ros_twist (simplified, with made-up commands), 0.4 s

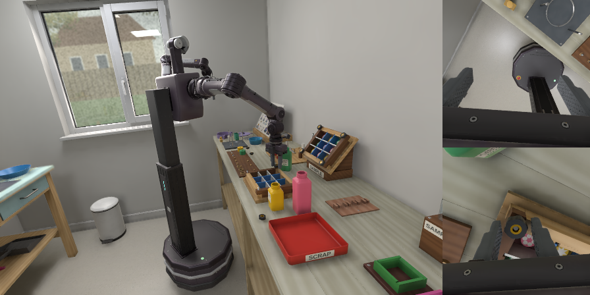R 263 -559 73, -1 0 -100, -3 -100 0, 37. L 443 255 406, 0 0 -100, 0 -100 0, 110. Base. Camera -640 -1281 552, 57 76 -30, 78 -62 -10

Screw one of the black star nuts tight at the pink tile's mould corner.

right_twist: {linear: {x: 0.000, y: 0.000, z: 0.000}, angular: {x: 0.00, y: -0.02, z: 2.05}}
right_gripper: {position: 0.037}
left_twist: {linear: {x: 0.000, y: 0.000, z: 0.000}, angular: {x: 0.00, y: 0.00, z: 0.00}}
left_gripper: {position: 0.110}
cmd_vel: {linear: {x: 0.000, y: 0.000}, angular: {z: 0.000}}
